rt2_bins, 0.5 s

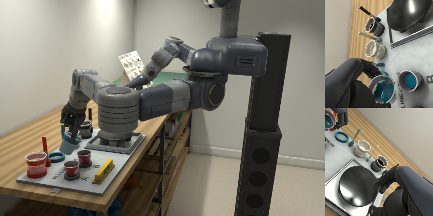R 395 -78 172, 0 0 -100, 99 11 0, 33, tips 15 23 125, 24 71 126, 7 70 125, -10 40 66, -21 39 59. L 523 188 123, 17 27 -95, -51 85 15, 51, tips 15 -13 124, 23 -80 125, 6 -79 125, -10 -43 56, -22 -42 51. Base. Camera 6 1075 538, 21 -93 -29, -97 -23 4

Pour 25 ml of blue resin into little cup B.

0 128 128 128 128 128 128 167 128 128 128 128 128 128 128 128 128 128 128 128 128 128 128 162 119 131 88 159 165 158 128 128 128 128 128 128 128 128 128 128 128 128 128 128 128 128 128 128
